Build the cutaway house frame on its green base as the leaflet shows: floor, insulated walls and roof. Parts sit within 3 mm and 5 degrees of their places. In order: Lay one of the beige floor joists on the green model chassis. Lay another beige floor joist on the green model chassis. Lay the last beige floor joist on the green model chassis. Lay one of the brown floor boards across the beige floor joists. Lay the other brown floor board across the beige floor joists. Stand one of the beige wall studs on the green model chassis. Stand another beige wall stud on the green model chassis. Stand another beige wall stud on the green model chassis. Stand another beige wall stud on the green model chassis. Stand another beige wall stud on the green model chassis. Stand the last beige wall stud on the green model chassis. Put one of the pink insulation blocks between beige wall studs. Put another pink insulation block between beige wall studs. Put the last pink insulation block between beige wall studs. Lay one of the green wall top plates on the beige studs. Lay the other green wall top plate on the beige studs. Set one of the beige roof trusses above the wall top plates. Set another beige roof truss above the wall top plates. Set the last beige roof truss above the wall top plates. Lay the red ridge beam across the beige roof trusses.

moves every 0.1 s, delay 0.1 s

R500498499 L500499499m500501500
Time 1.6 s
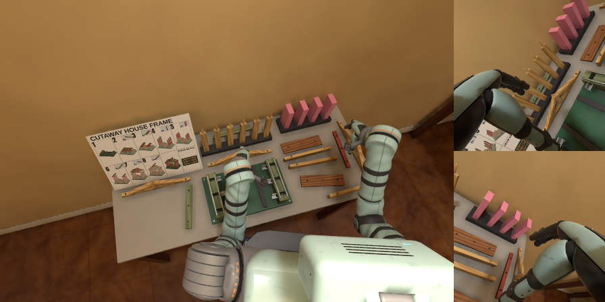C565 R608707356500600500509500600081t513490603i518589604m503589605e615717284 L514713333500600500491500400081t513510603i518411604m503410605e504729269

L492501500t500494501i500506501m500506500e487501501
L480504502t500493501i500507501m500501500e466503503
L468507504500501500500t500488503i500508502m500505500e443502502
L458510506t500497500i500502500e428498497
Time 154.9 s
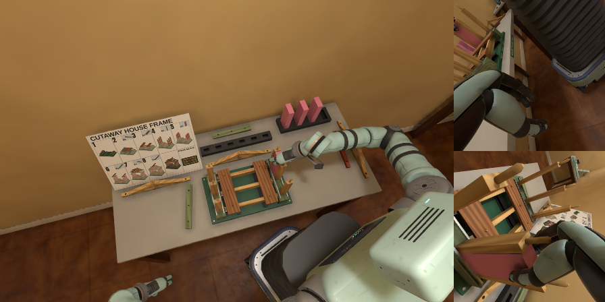C565 R552740350495594535405506470036t514514605i518563606m504563605e646709358 L440778236500600500417500444032t513483605i518439606m504439605e484718200

R501471500
R502460502
R506456507e500474511
R516470521498501500500t499500500
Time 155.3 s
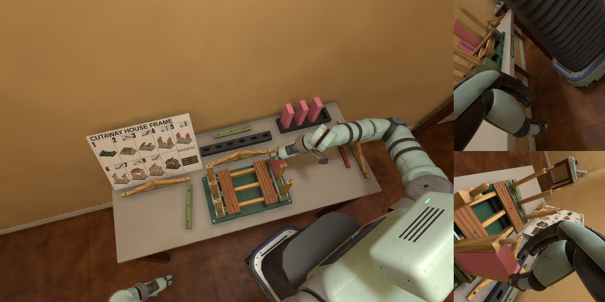C565 R552725352495594535405506470042t513512605i518566606m504566606e645699363 L440778236500600500417500444032t513483605i518439606m504439605e484718201

R527486536
R532494543498501501500
R532495544497501501500
R532497544497501500500e526493494
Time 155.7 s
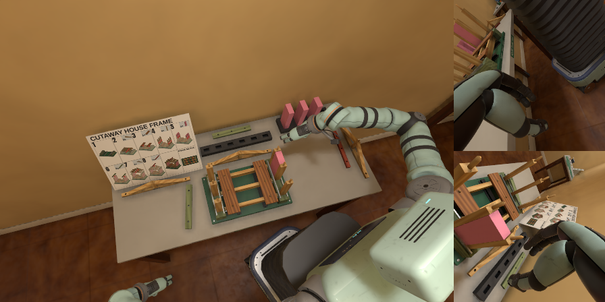C565 R565721369495595531404504471042t513512605i518566606m504566606e659693362 L440778236500600500417500444032t513483605i518439606m504439605e484718201

R531499543498501500500e521496493
R530502543498501500500e517497494
R531505543498501500500e512498495
R531508542498501500500e508501496
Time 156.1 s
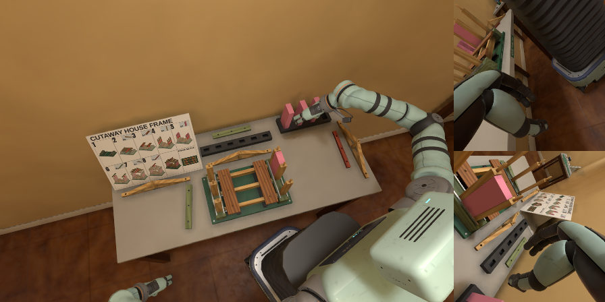C565 R578722389494596527404502472042t513512605i518566606m504566606e668692359 L440778236500600500417500444032t513483605i518439606m504439605e484719200

R531510542498501500500
R531514541
R529516540499501500500
R528518540498501499500
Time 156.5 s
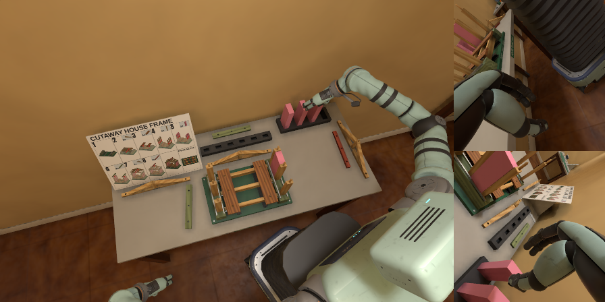C565 R591728408494597524404501472042t513512605i518566606m504566606e668693358 L440778236500600500417500444032t513483605i518439606m504439605e484718200

R528519540498501499500
R528519539499501500500
R526520536499501500500
R518523524499501499500
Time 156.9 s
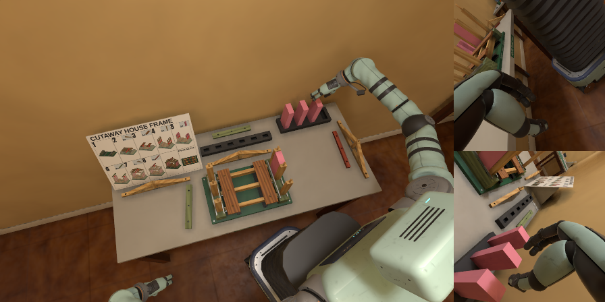C565 R601736424493598520404499473042t513512605i518566606m504566606e662695360 L440778236500600500417500444032t513483605i518439606m504439605e484718200

R508524510
R502514503
R500503499
hold
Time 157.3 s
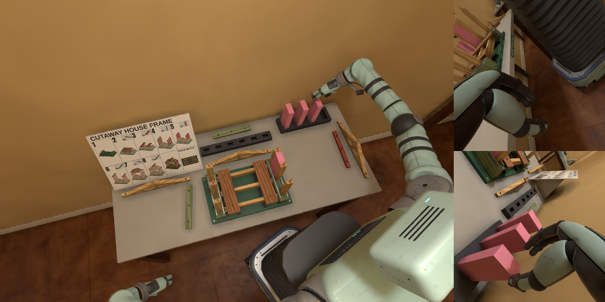C565 R605745429494598519403499474042t513512605i518566606m504566606e655697362 L440778236500600500417500444032t513483605i518439606m504439605e484718200

R501499499
hold
hold
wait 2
R500498499
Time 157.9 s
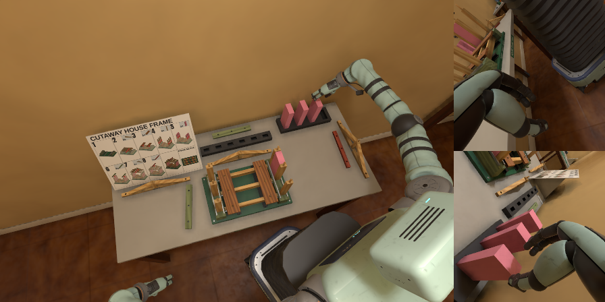C565 R605745429495598520403500474042t513512605i518566606m504566606e655697362 L440778236500600500417500444032t513483605i518439606m504439605e484718200

R499498498
hold
R501498499
hold
hold
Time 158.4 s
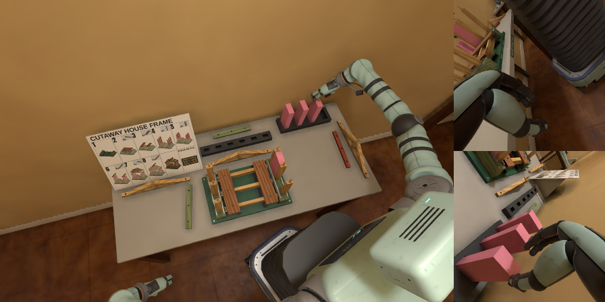C565 R604745429495598520403500474042t513512605i518566606m504566606e655697362 L440778236500600500417500444032t513483605i518439606m504439605e484718200

R501511499
R500523499
R500526499
R501524499500500500500
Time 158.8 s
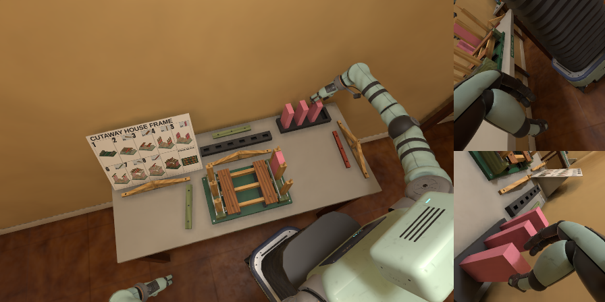C565 R604753429495598519403500474042t513512605i518566606m504566606e652701361 L440778236500600500417500444032t513483605i518439606m504439605e484718200

R501514499
R500504499
R501499499
hold
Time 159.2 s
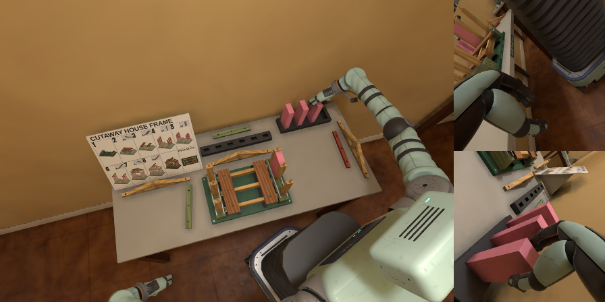C565 R604757429494598519403500474042t513512605i518566606m504566606e650702361 L440778236500600500417500444032t513483605i518439606m504439605e484718200

R501498499
hold
Rt502513500i500489500m500489500
hold
Ri500489500m500489500
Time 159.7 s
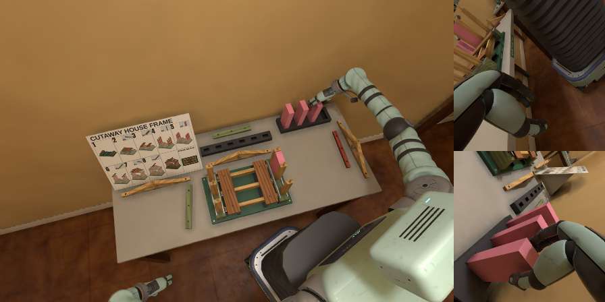C565 R604757429494598519403500474026t514520605i518559606m504559606e650702361 L440778236500600500417500444032t513483605i518439606m504439605e484718200

Rm500495499
Rt500506499i500494499m500494499
Rt500509498i500494498
Rt500512497
Rt500514496
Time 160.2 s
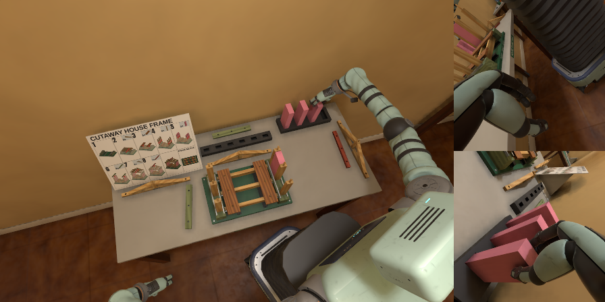C565 R604757429495598519403500474021t514521605i518555606m504555606e650702361 L440778236500600500417500444032t513483605i518439606m504439605e484718200

Rt500515496m500495498
Rt500517495
hold
hold
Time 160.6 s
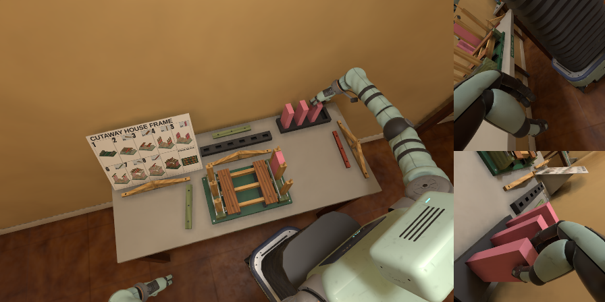C565 R604757429494598519403500474020t514523605i518556606m504556606e650702361 L440778236500600500417500444032t513483605i518439606m504439605e484718200

R501485499
R501470499
R500459499
R500451499
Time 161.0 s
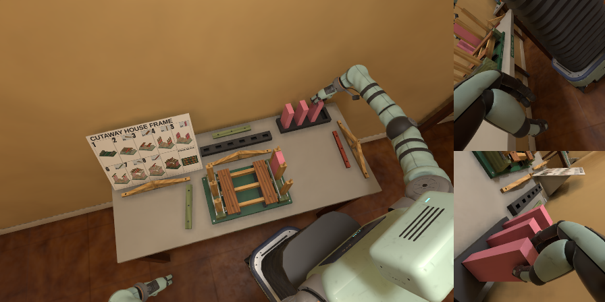C565 R604751429495598520403500474020t514524605i518557606m503556606e653700361 L440778236500600500417500444032t513483605i518439606m504439605e484718200

R500448499
R500447498
R497448493
R494450486
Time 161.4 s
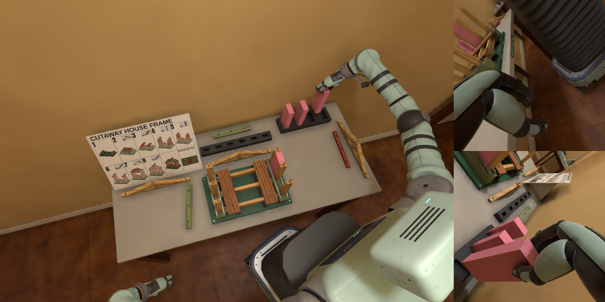C565 R604726428495598520403500474020t514524605i518557606m503556606e659689363 L440778236500600500417500444032t513483605i518439606m504439605e484718200

R490456477e516481498
R485463469
R481472462
R478479458
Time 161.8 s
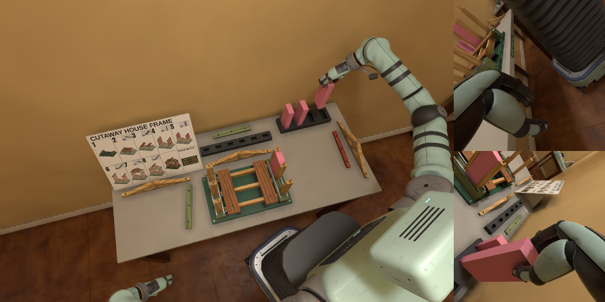C565 R598708417495598520403501474020t514524605i518557606m503556606e667682361 L440778236500600500417500444032t513483605i518439606m504439605e484718200

R477484456
R477487454
R477488454
R477488454
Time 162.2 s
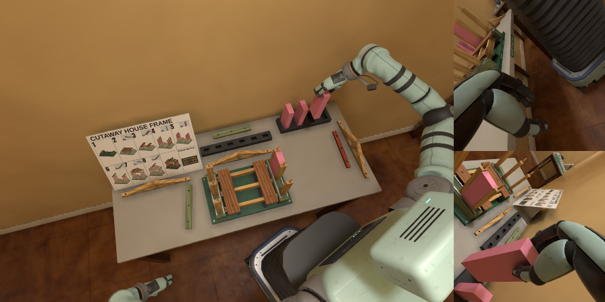C565 R590702400495598520403501474020t514524605i518557606m503556606e671680360 L440778236500600500417500444032t513483605i518439606m504439605e484718200

R477487455
R477487455
R477487454
R477488454
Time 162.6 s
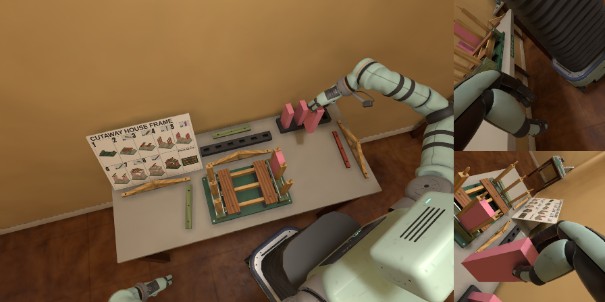C565 R578696377495598520403501474020t514524605i518557606m503556606e669675361 L440778236500600500417500444032t513483605i518439606m504439605e484718200

R477488455499500501500
R477487455
R477487454
R477488454
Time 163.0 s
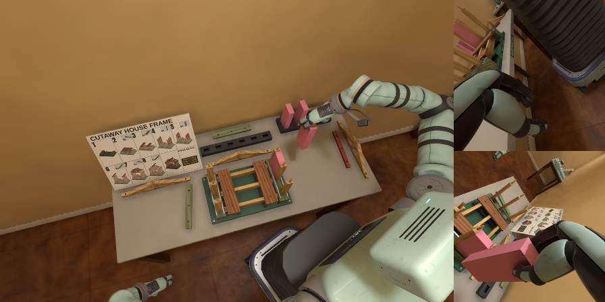C565 R568691357495598520403501475020t514524605i518557606m503556606e659671365 L440778236500600500417500444032t513483605i518439606m504439605e484718200

R477489454
R478491457e460492508
R484499467
R491506479
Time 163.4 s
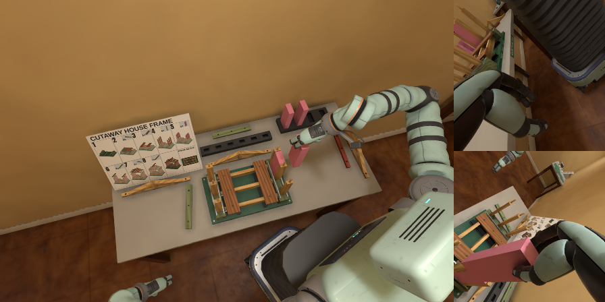C565 R559687339495598520403501474020t514524605i518557606m503556606e646667368 L440778236500600500417500444032t513483605i518439606m504439605e484718200

R497505490
hold
hold
R502499500
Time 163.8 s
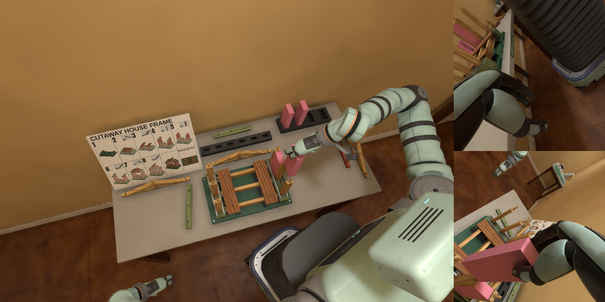C565 R556690334495598519403500474020t514524605i518557606m503556606e641668369 L440778236500600500417500444032t513483605i518439606m504439605e484719200

hold
hold
hold
hold
R502499500
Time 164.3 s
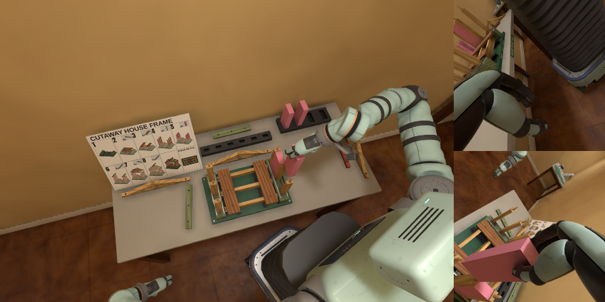C565 R556690334495598519403500474020t514524605i518557606m503556606e641668369 L440778236500600500417500444032t513483605i518439606m504439605e484719200

R503500501
hold
hold
R501498499
hold
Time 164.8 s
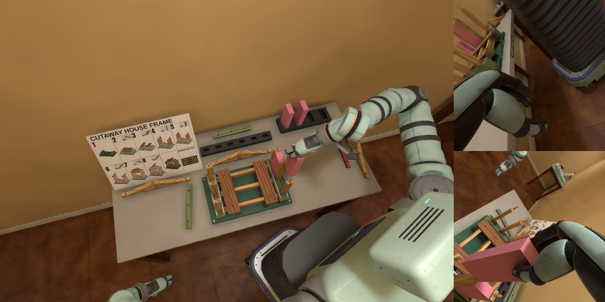C565 R556690334495598519403500474020t514524605i518557606m503556606e641668369 L440778236500600500417500444032t513483605i518439606m504439605e484719200

R502500499501499501500
R503502499502496502500
R503510499501496502500
R502522500
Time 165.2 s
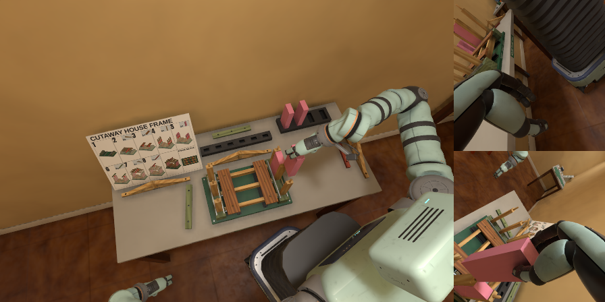C565 R556691334492598521404499471020t514524605i518557606m503556606e642671369 L440778236500600500417500444032t513483605i518439606m504439605e484719200

R502522500500499501500
R502510499
hold
hold
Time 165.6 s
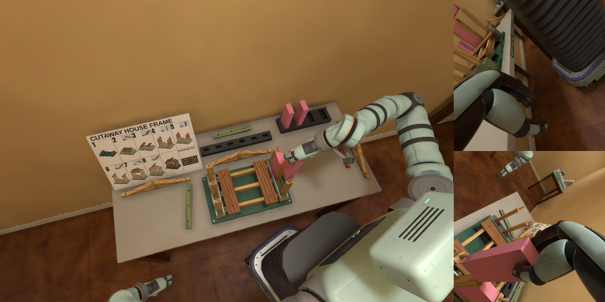C565 R557699334491597520405498470020t514524605i518557606m503556606e644676368 L440778236500600500417500444032t513483605i518439606m504439605e484719200

R501503500
R501507501
R502510500
R502515500
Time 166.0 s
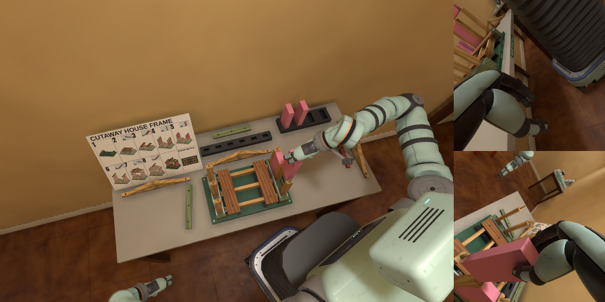C565 R556701334491597521405498470020t514524605i518557606m503556606e644678368 L440778236500600500417500444032t513483605i518439606m504439605e484719200

R502526500e501525495
R502537499
R502545500
R502549500
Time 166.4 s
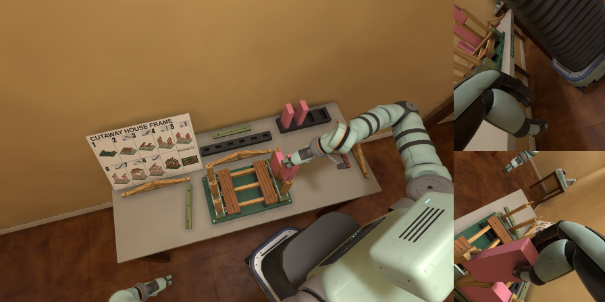C565 R556715334491598520405498469020t514524605i518557606m503556606e646691365 L440778236500600500417500444032t513483605i518439606m504439605e484718200

R502549499
R502545499
R502534499
R501522499
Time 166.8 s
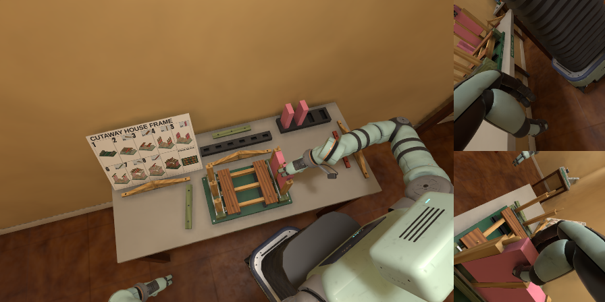C565 R557736334491598520405498470020t514524605i518557606m503556606e650705359 L440778236500600500417500444032t513483605i518439606m504439605e484718200

R501511500
hold
hold
hold
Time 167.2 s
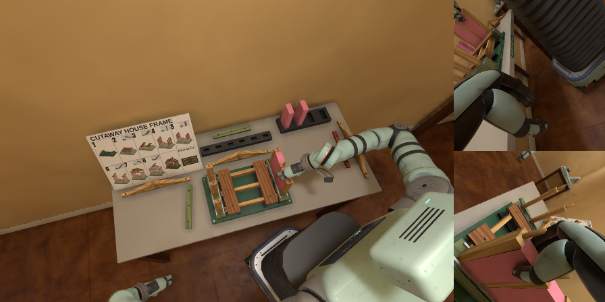C565 R557741334491597520405498470020t514524605i518557606m503556606e651707358 L440778236500600500417500444032t513483605i518439606m504439605e484718200

R501499499t499501500i500497499m500497499
R501500499t499500500i500499500m500499500
R502499500t500499500i500501500m500501500
R502498500t500500499i500502500m500502500
R501498500t500499500i500503500m500503500
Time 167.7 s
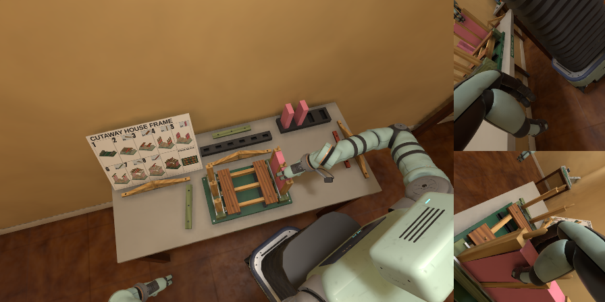C565 R557741334491597521405498470024t513522605i518558606m503558607e651707358 L440778236500600500417500444032t513483605i518439606m504439605e484718200

Rt500498500i500503500m500503500
Rt500492500i500507500m500508499
R501496500t500491500i500507500m500508499
R502485500m500506499
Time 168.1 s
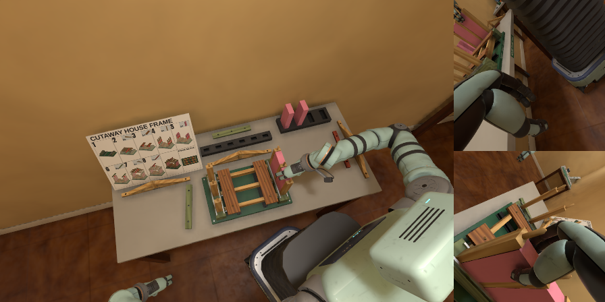C565 R556740334491597520405498470036t513516605i518564606m503564606e650707358 L440778236500600500417500444032t513483605i518439606m504439605e484718200

R502471500e495485508
R502460502t499499500
R504456508i499500500m500499500
R510470525500501499500
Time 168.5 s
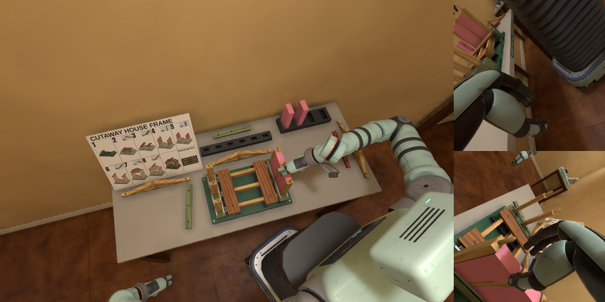C565 R557727335491597521405498470042t513512605i518567606m503567605e649700362 L440778236500600500417500444032t513483605i518439606m504439605e484718201

R516486541
R519494549
R520495550500501500500e526491494
R520497550
